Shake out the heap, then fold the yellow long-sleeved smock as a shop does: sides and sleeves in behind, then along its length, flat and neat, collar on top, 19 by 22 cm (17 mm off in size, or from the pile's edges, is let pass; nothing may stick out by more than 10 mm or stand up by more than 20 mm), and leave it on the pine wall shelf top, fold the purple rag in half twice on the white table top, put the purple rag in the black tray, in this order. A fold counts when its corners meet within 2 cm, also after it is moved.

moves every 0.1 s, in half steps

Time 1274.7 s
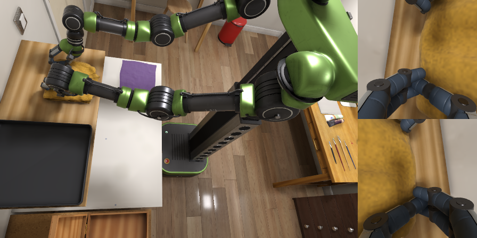C562 R420711399433566465429429502000t500505641i512503645m488503645e531666430 L421711371431566531570571507000t500500641i512502644m488499644e533665340

R506472500t500518487 L506472498t500481488i500518489m500516491
R509476502499500502500t500509493i500489494m500489493 L508476498t500489494i500509494m500509495
R514478506t500491501i500504499m500503499 L515478496501500504500t500506501i500493500m500494500
R528470511498498507500t500478505i500514502m500514502 L529472492500502506500t500517504i500483502m500484503
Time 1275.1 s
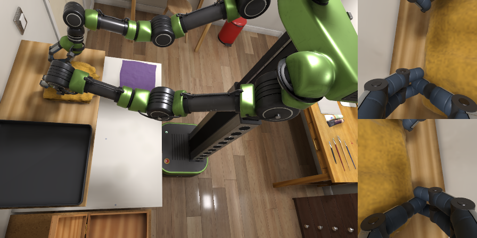C562 R421707400433565465430429502000t500501640i512505644m488505644e532667430 L422707370430565531570571507000t500502641i512499645m488496644e534666340

R544464515496498509500t500486505i500506502m500506502 L546466487501502510500t500510504i500490502m500492502
R563470518495502512500t500481505i500512502m500513502 L564470484505498511500t500516504i500485502m500487502
R574482521492508510500t500484502i500514501m500514501 L576482483507492510500t500516502i500484501m500486501
R583492523490512509500t500486500m500513500 L585492485509488510500t500514500
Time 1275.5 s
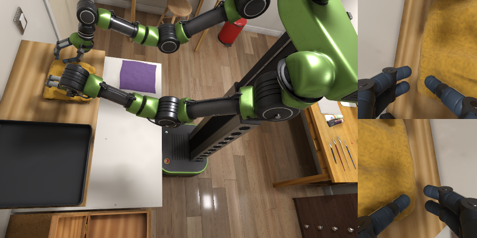C562 R430703403428560464434425506023t500479646i512520647m488520647e541678432 L432703368426560531565575510024t500521646i512481647m488480647e543677338

R585498522488514510500 L587498486511486509500t500508500
R587500522488514510500 L588500488513486511500
R589502521488514510500t500499500 L588502488513486509500
R591502521488514508500 L592502487511486509500
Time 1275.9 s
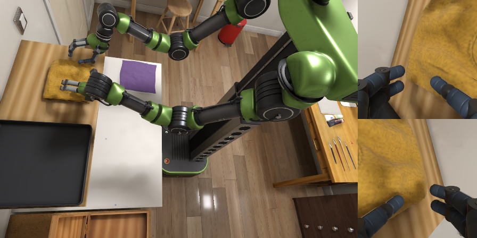C562 R444703407423554466439422516034t500473645i512525647m488525647e555691435 L446703366421554529560577520034t500526646i512475647m488475647e558690336

R595502519488516508500 L594502488511484509500
R597502519488516508500 L599502489511484509500
R600502518488516510500 L601502491513484509500
R603504519488514510500 L604504492513484509500
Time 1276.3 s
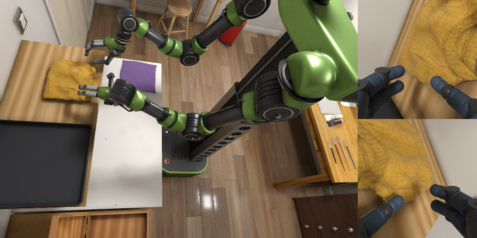C562 R460704410417548470445421527034t500473645i512525647m488525647e572700437 L461704364416548524553579530034t500526646i512475647m488475647e574700334

R602504517488514510500 L604504494511486509500
R597506515490514507500 L598506496511486509500
R589506513490512507500 L591504498508488508500
R571504509493510504500 L570504497508490506500
